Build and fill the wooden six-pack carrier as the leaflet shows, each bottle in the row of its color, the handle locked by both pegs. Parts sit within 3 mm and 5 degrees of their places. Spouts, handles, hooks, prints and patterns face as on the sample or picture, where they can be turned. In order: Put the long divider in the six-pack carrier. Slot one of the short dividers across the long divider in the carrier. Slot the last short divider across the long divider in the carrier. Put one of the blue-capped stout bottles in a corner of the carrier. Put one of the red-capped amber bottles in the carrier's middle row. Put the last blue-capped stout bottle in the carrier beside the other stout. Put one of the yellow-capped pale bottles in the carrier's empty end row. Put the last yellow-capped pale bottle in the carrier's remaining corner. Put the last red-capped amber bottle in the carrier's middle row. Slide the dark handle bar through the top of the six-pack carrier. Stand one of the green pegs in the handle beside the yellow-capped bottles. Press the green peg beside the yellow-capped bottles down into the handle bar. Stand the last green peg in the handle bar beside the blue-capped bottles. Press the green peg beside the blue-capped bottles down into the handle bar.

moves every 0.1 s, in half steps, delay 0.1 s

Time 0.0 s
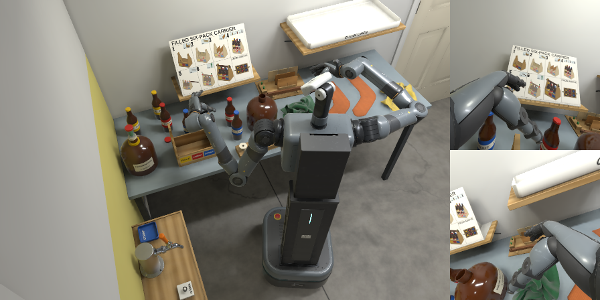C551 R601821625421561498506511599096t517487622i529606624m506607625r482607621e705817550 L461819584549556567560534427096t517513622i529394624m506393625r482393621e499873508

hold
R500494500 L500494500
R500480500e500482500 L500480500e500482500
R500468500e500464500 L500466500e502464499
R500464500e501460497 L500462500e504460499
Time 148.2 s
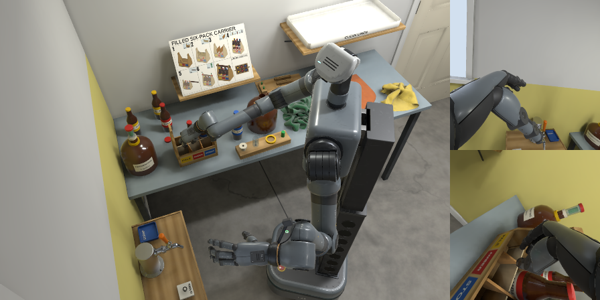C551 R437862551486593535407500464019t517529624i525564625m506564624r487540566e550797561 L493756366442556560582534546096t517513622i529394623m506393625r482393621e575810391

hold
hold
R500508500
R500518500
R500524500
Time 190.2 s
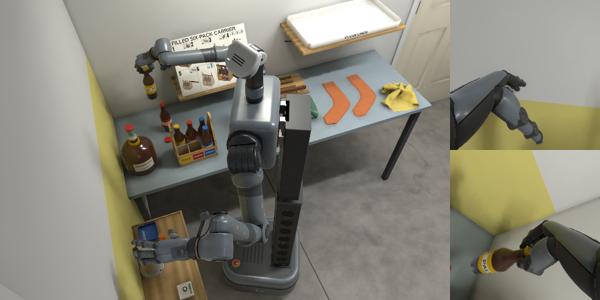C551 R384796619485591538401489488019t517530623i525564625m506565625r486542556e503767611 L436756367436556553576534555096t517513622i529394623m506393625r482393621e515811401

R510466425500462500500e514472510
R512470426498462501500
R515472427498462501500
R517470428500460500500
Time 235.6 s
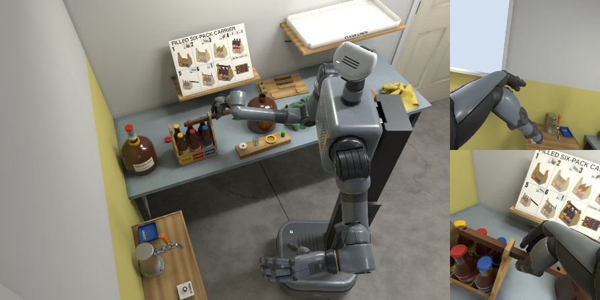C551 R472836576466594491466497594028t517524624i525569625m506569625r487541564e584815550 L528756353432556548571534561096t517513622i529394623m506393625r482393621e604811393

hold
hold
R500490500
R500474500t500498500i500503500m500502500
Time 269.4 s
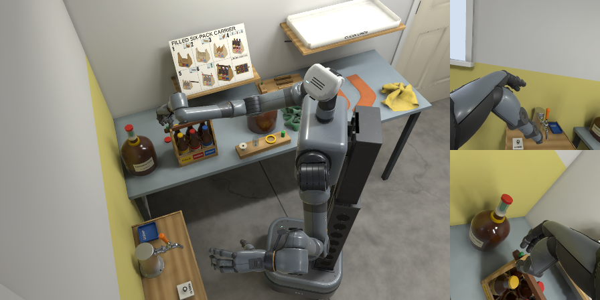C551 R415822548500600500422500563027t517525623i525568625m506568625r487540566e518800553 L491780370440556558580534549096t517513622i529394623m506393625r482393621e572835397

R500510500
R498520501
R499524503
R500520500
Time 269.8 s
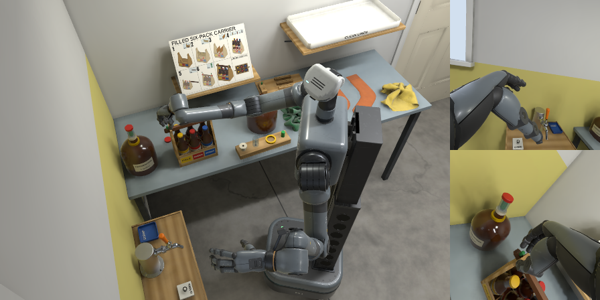C551 R414824548500600500422500563027t517525623i525568625m506568625r487540566e519801552 L491780370440556558580534549096t517513622i529394623m506393625r482393621e572835397

R500518500
R500516500
R501516502
R501516502
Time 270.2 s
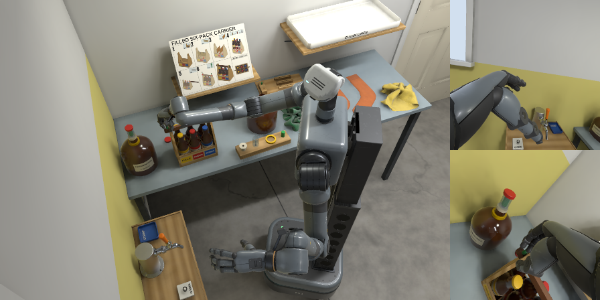C551 R414827548500600500422500563026t517525623i525568625m506568625r487540566e520802552 L491780370440556558580534549096t517513622i529394623m506393625r482393621e572835397

R503520501
R500526500
R500528500m500503502
R501530502m500505503
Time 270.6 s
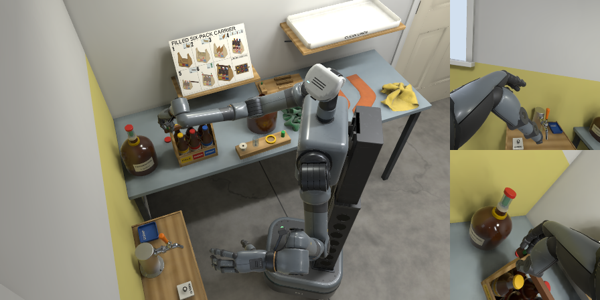C551 R414829548499600501422498563025t517525623i525568625m506564622r487540566e520802552 L492780370440556558580535549096t517513622i529394623m506393625r482393621e572835397

R501530502m500506504
R501530502m500507505
Rm500508506
hold
Rm500509506
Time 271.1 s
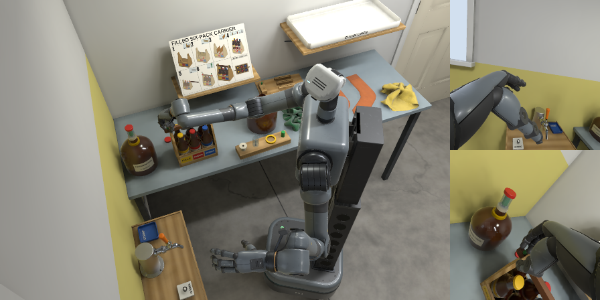C551 R415829548498600502422497562025t517525623i525568625m506565622r487540566e520803552 L492780370440556558580535549096t517513622i529394623m506393625r482393621e572835398

Rm500510506
R499530503m500510506
R499522503m500511506
R499510503m500512506
R499492503m500512506
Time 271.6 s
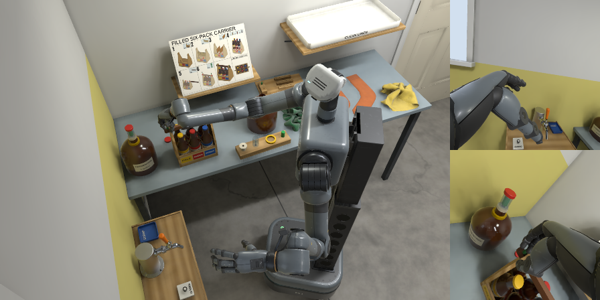C551 R415828548498600502422498563025t517525623i525568625m506566624r487540566e520803552 L492780370440556558580535549096t517513622i529394623m506393625r482393621e572835397

R499474503
R497468503m500509503
R500470500m500496497
R504482499m500492496
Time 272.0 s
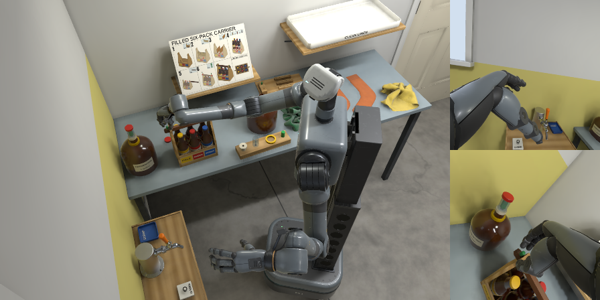C551 R415823548500600500422500563030t517525623i525568625m506576629r487540566e519800552 L491780370440556558580534549096t517513622i529394623m506393625r482393621e572835397

R502492499m500493496
hold
hold
Rm500499500
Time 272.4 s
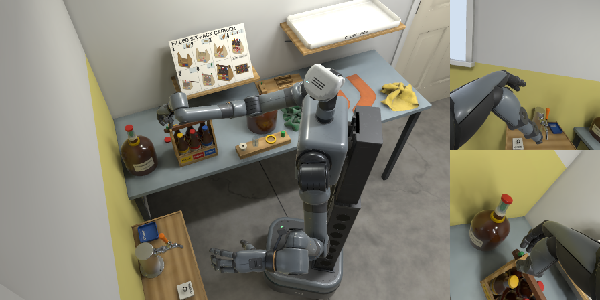C551 R415822548500600500422500563027t517525623i525568625m506569625r487540566e519800552 L491780370440556558580534549096t517513622i529394623m506393625r482393621e572835397

hold
hold
R495506498
R485512494
R478520493
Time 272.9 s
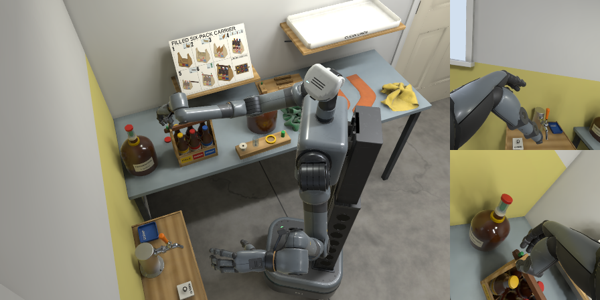C551 R414822548500600500422500563026t517525623i525568625m506568625r487540566e518800552 L491780370440556558580535549096t517513622i529394623m506393625r482393621e572835397

R476524491498500501500
R483524495
R495522498
R503518501
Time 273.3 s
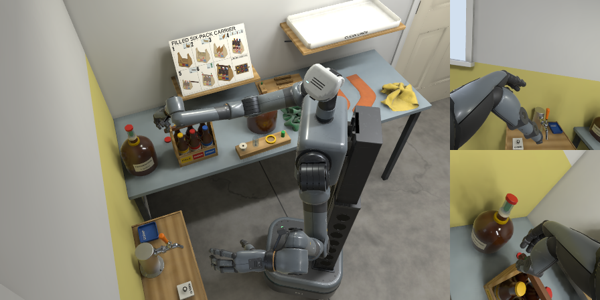C551 R410827546500600500422500563026t517525623i525568625m506568625r487540566e517797549 L491780370440556558580534549096t517513622i529394623m506393625r482393621e572835397

R505514502
R508508504
R510502505
R510500505
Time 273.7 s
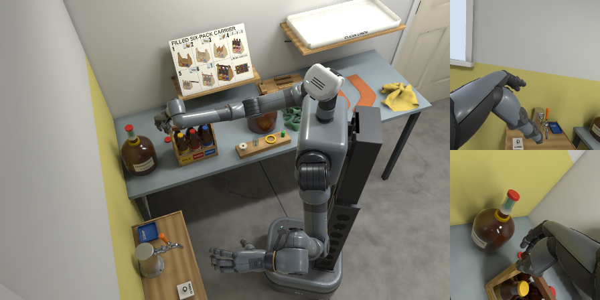C551 R411830546500600500422500563026t517525623i525568625m506568625r487540566e518799549 L491780370440556558580534549096t517513622i529394623m506393625r482393621e572835397

R510500503
hold
hold
R501500502
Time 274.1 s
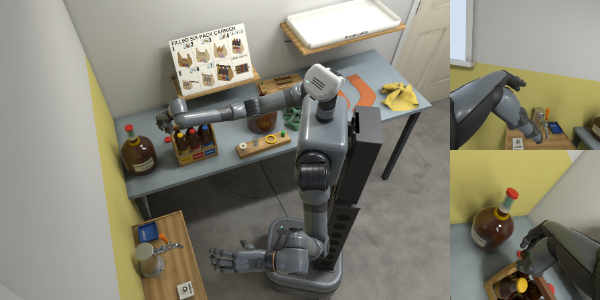C551 R412830547500600499422500563027t517525623i525568625m506569625r487540566e519801550 L491780370440556558580534549096t517513622i529394623m506393625r482393621e572835397

hold
Rm500499499
hold
R496498499
R488494496
R487484494
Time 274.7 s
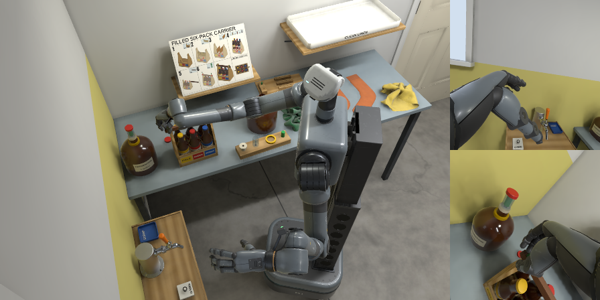C551 R411829547500600500422500563026t517525623i525568625m506568624r487540566e518799550 L491780370440556558580535549096t517513622i529394623m506393625r482393621e572835397

R497472497
R504464501
R508468504
R505480502
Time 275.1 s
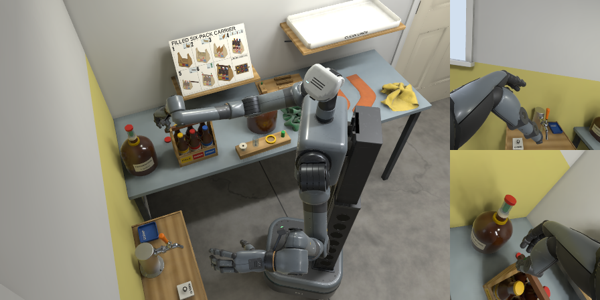C551 R411823547500600500422500563026t517525623i525568625m506568624r487540566e517797550 L491780370440556558580534549096t517513622i529394623m506393625r482393621e572835397

R503492501
hold
hold
R500500500
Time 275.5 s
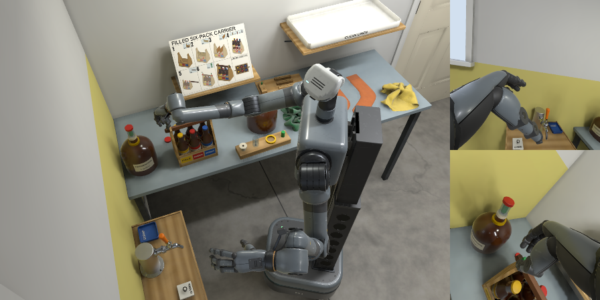C551 R411822547500600500422500563026t517525623i525568625m506568624r487540566e517797550 L491780370440556558580534549096t517513622i529394623m506393625r482393621e572835397

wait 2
R504488505e500496513
R512478511
R534472531
R558476550
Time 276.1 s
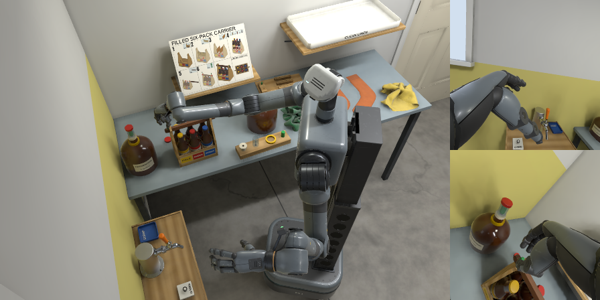C551 R412819548500600500422500563026t517525623i525568625m506568624r487540566e517797552 L491780370440556558580534549096t517513622i529394623m506393625r482393621e572835397

R574482566
R582492573
R585500574
R585502574
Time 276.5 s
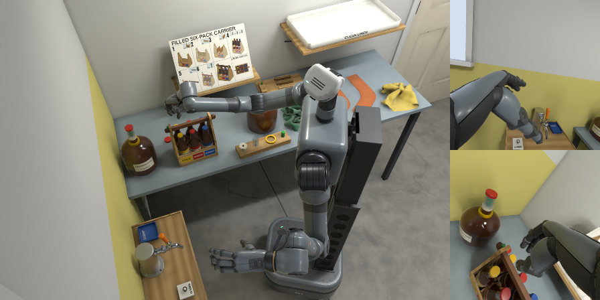C551 R427816560499600499422500563026t517525623i525568625m506568624r487540566e526807563 L491780370440556558580534549096t517513622i529394623m506393625r482393621e572835397

R585502574502502499500
R585502574
R585502574e569526546
R585500574
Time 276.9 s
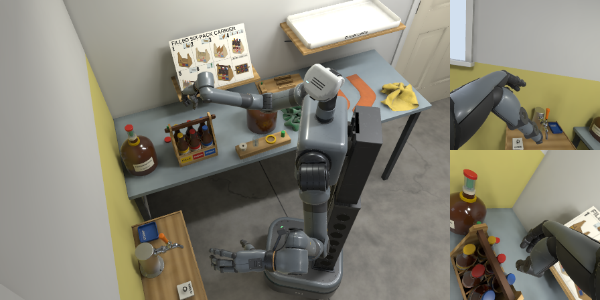C551 R447816578499600500423499563026t517525623i525568625m506568624r487540566e544817576 L491780370440556558580534549096t517513622i529394623m506393625r482393621e572835397

R585500574501500497500
R584502572
R584502570
R584502570
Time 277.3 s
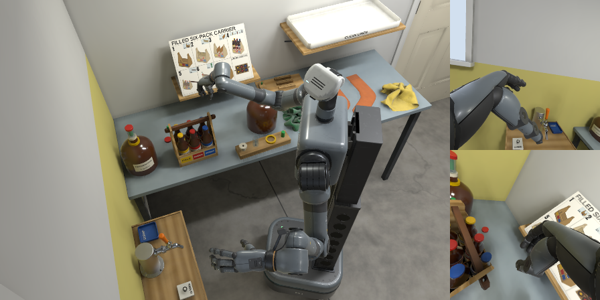C551 R463816592499600500422500563026t517525623i525568625m506568624r487540566e556820582 L491780370440556558580534549096t517513622i529394623m506393625r482393621e572835397

R584502572
R582500573
R582500573
R582500573
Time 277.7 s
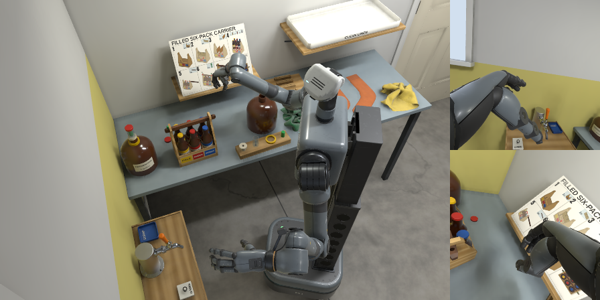C551 R481817607500600500423500563026t517525623i525568625m506568624r487540566e571824585 L491780370440556558580534549096t517513622i529394623m506393625r482393621e572835397

R584502572
R584502570502502499500
R584502570
R582500571
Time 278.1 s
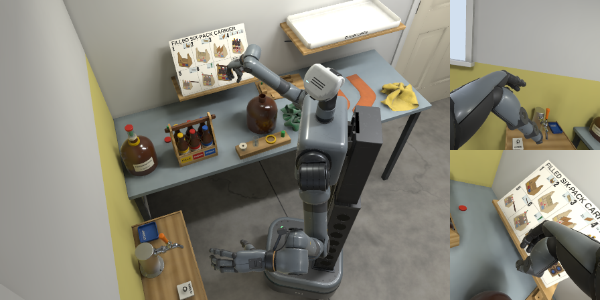C551 R501817625499600500423500564026t517525623i525568625m506568624r487540566e587825586 L491780370440556558580534549096t517513622i529394623m506393625r482393621e572835397

R582502573
R582502573
R581504574
R577506577
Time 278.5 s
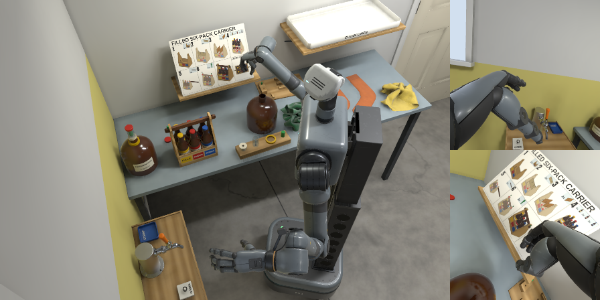C551 R517817639499600500423500564026t517525623i525568625m506568624r487540566e594825586 L491780370440556558580534549096t517513622i529394623m506393625r482393621e572835397

R571510581
R566516585
R557522590
R545528594
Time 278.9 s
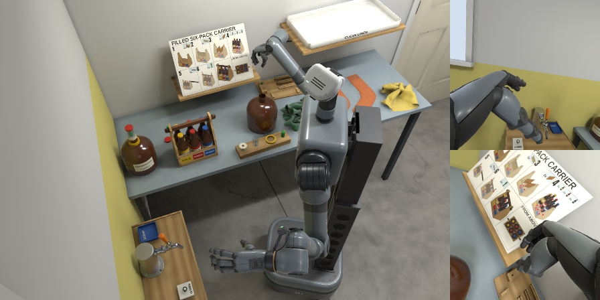C551 R534820659500600500423500564026t517525623i525568625m506568624r487540566e600821589 L491780370440556558580534549096t517513622i529394623m506393625r482393621e572835397

R527536596
R510548596
R500566585
R497582571
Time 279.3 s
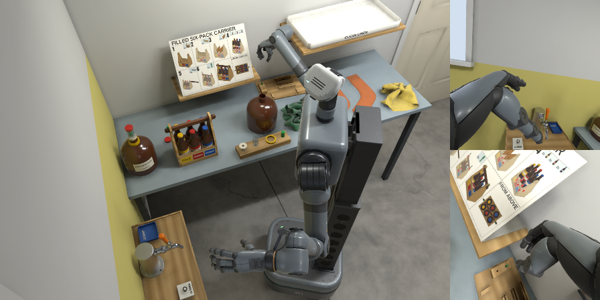C551 R539829680500600499423500564026t517525623i525568625m506568624r487540566e597815595 L491780370440556558580535549096t517513622i529394623m506393625r482393621e572835397

R498594549
R497602528
R498610511
R497610503
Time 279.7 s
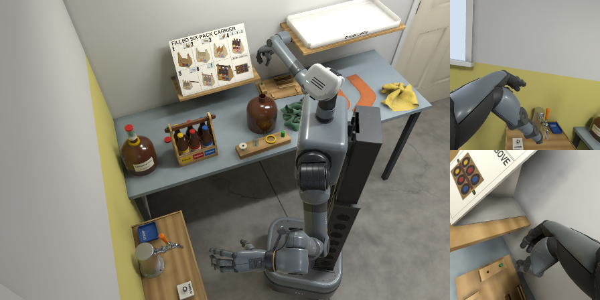C551 R539850689500600499423500564026t517525623i525568625m506568624r487540566e593816595 L491780370440556558580535549096t517513622i529394623m506393625r482393621e572835397

R496606499
R497592499
R497566499
R498540501
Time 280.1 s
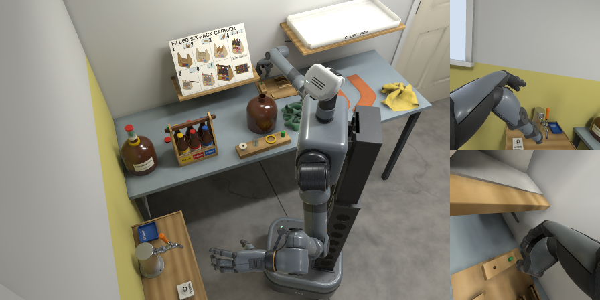C551 R539869689500600500423500564026t517525623i525568625m506568624r487540566e590818593 L491780370440556558580534549096t517513622i529394623m506393625r482393621e572835397

R500518500
hold
hold
hold
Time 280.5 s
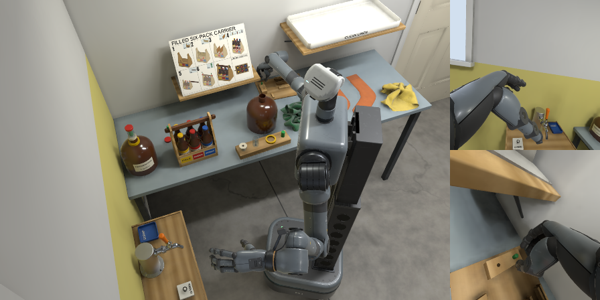C551 R539874689500600500423500564026t517525623i525568625m506568624r487540566e589819593 L491780370440556558580535549096t517513622i529394623m506393625r482393621e572835397

hold
R496506495t500504500i500495500m500496500
R494512494499502498500
R494524494t500504500i500495500m500496500
R497532497t500503500i500495500m500496500
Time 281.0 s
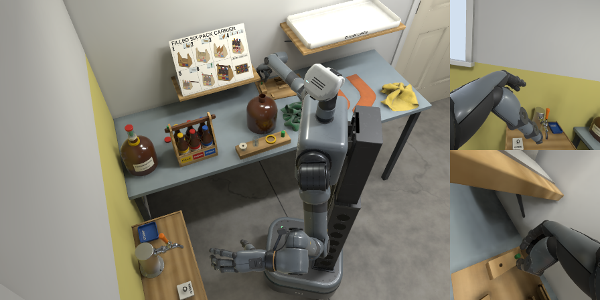C551 R538876688501600500424500565019t517529623i525564625m506564624r487540566e588819592 L491780370440556558580535549096t517513622i529394623m506393625r482393621e572835397

R500530500t500503500i500495500m500496500
R498520501t500503500i500495500m500496500
Rt500503500i500495500m500496500
Rt500504500i499495500m500496500
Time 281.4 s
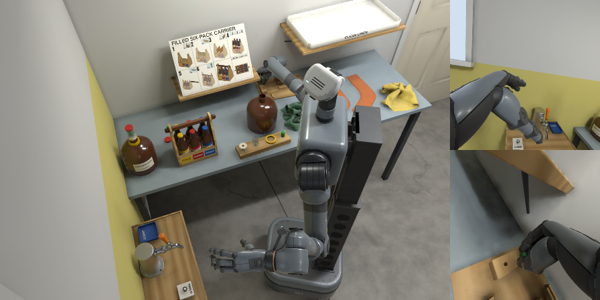C551 R538882688501600500424501565010t517532623i524558625m506560624r487540566e586819592 L491780370440556558580535549096t517513622i529394623m506393625r482393621e572835397

R502500499i499494499m500501500
Rt500504500i500495499
Rt500504500
Rt500502500
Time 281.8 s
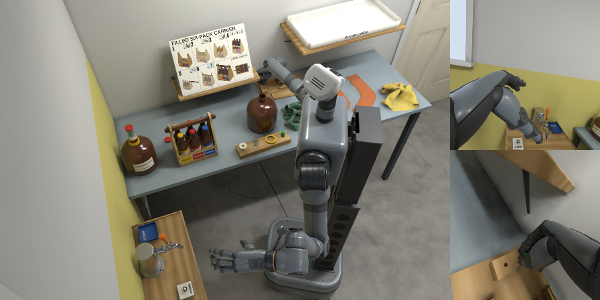C551 R538882688501600500424500565004t517536624i524553625m506560624r487540566e586819592 L491780370440556558580534549096t517513622i529394623m506393625r482393621e572835397

Rt500502499m500498499
Rt500505498i500497499m500496499r500500497
Rt501506498
Rt501507498i500496499r500500497
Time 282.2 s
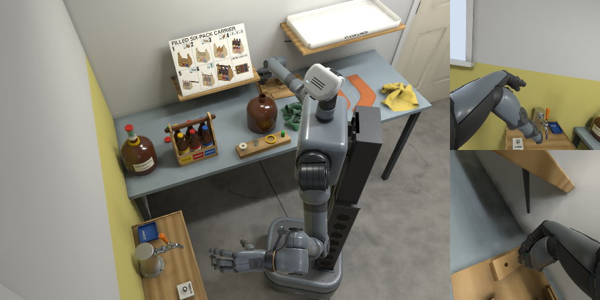C551 R538882688501600500424501565001t517538623i524552624m506559624r487540564e586819592 L491780370440556558580534549096t517513622i529394623m506393625r482393621e572835397

Rm500497499r500500497
Rm500496498r500500497
R500496500i500497499m500495498r500500497
R500486500r500500497
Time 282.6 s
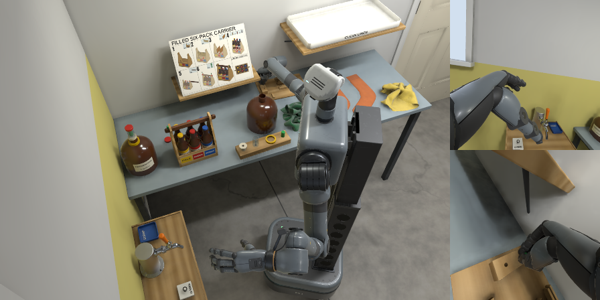C551 R538882688501600500424500565000t517538623i524551624m506559624r487540561e586819592 L491780370440556558580535549096t517513622i529394623m506393625r482393621e572835397

R500474500
R500458500t500507498r500501498
R500440500
R500418500
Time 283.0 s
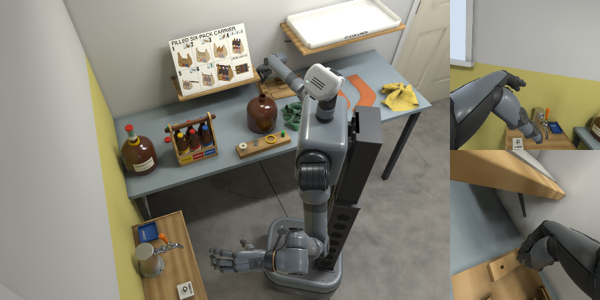C551 R538873688501600500424500565000t517539623i524550624m506559624r487541558e589819592 L491780370440556558580535549096t517513622i529394623m506393625r482393621e572835397

R502402499i500497499r500501499
R500394500
R500390500t501509497i500496498m500494498r500501499
R499388498t501510497i500495498r500501499
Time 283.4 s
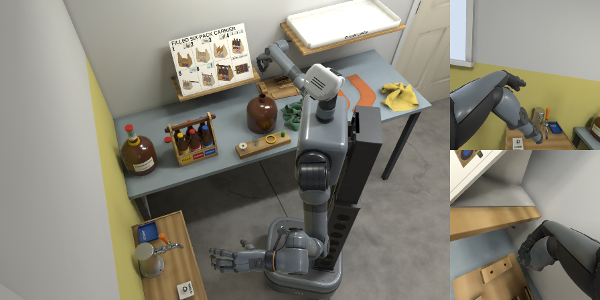C551 R538854688501600500424500565000t517539623i524550624m506559624r487542557e592817593 L491780370440556558580535549096t517513622i529394623m506393625r482393621e572835398

R499388496t501511496m500493497
R499390490500498500500t501508497i500498499
R495394479498496501500t501509497i500497499
R490402459498492501500t501508498m500493497
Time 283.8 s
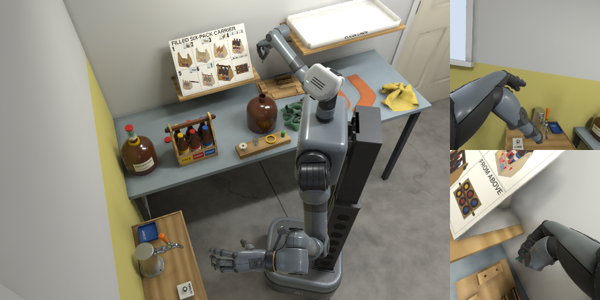C551 R538830687501600501423500564000t517539623i524549623m506559625r486543556e594812597 L491780370440556558580535549096t517513622i529394623m506393625r482393621e572835398

R485414439500490500500t501509497
R480440418500486500500t501510497m500492497
R477464402500484500500i500496499
R476484394497482499500
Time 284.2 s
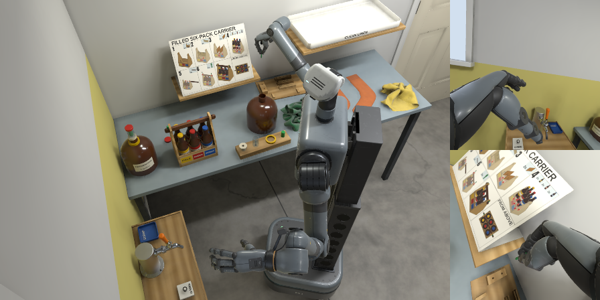C551 R534814672500600501418500557000t517539623i524549624m506558625r486543556e596811598 L491780370440556558580535549096t517513622i529394623m506393625r482393621e572835398

R475498392497482499500m500492496
R473504391498482501500
R471506392498482501500
R467506393497480499500
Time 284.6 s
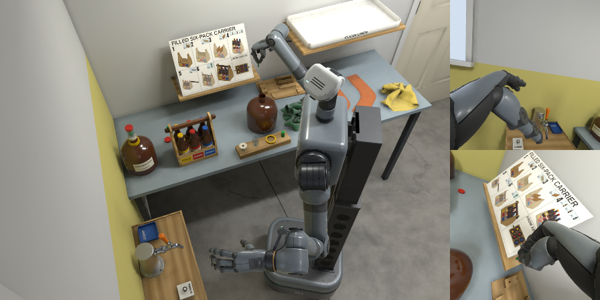C551 R529812649500600501411500546000t517539623i524549624m506558625r486543556e599819591 L491780370440556558580534549096t517513622i529394623m506393625r482393621e572835397

R461506395497480499500t502512496i500495498
R456506397498480501500
R448506399498480501500
R441506404498480501500
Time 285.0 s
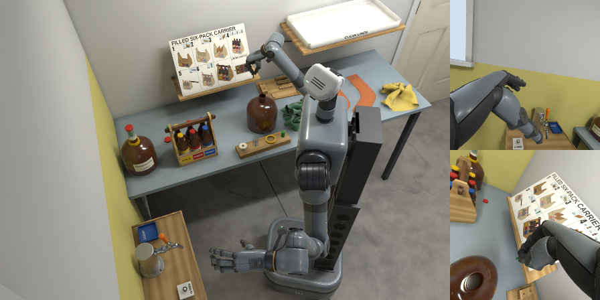C551 R520813627500600501406500533000t517539623i524549624m506558624r486543556e599824585 L491780370440556558580535549096t517513622i529394623m506393625r482393621e572835397

R434504408498482501500
R428504415498482501500
R423502419498480501500
R420502422500480500500
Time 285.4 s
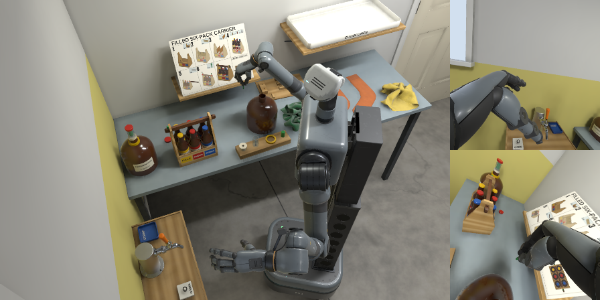C551 R506814607500600501402500520000t517539623i524549624m506558624r486543556e594825585 L491780370440556558580535549096t517513622i529394623m506393625r482393621e572835397

R418502427500482500500
R414502430498482501500
R414504430498482501500
R414506428499482503500
